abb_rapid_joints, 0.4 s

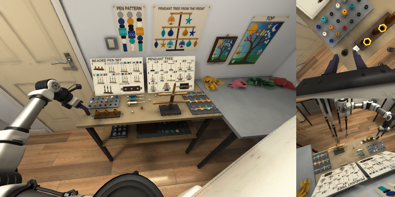R joints -62 88 78 84 84 85 29, 827 148 78, 21 -26 -94, -78 -63 0, 44. Torso joints 523. Base. Camera 246 -37 543, 68 -33 -66, -44 -90 0
MoveAbsJ [-62.3,87.6,77.7,84.3,84.0,84.6,29.2], vmax, fine, tool0;
g_MoveTo 44.3;
Set_torso [523.1];
Set_base [0.0,0.0,0.0];

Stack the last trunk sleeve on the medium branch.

MoveAbsJ [-61.3,85.6,79.7,83.6,85.8,82.4,29.7], vmax, fine, tool0;
